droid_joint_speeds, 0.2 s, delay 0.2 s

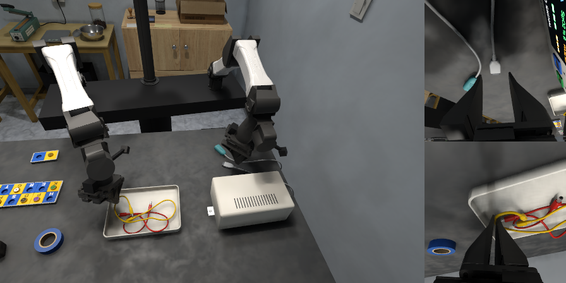R joints 15 49 68 41 99 43, 569 -160 35, 40 -6 -91, 47 87 15, 3. L joints 4 52 54 84 71 -119, 517 251 65, -18 -31 -93, 85 -52 0, 40. Camera 973 -33 657, -66 25 -71, 28 96 8

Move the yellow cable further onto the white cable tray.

[0.02, 0.00, 0.05, -0.05, 0.00, 0.01, 0.99, 0.00, 0.00, 0.00, 0.00, 0.00, 0.00, 0.47]
